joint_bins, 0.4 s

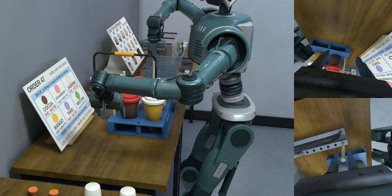R joints 121 63 -122 137 -83 78 -11, 311 -230 179, 0 0 -100, -99 17 0, 24. L joints 70 62 -72 82 -65 85 -83, 471 301 147, -11 -56 -82, 98 -18 -1, 83. Torso joints 451. Base. Camera 325 1662 769, 1 -93 -38, -100 -1 1

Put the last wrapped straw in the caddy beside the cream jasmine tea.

128 128 128 128 129 129 128 43 128 128 128 128 128 128 128 191 128 128 128 128
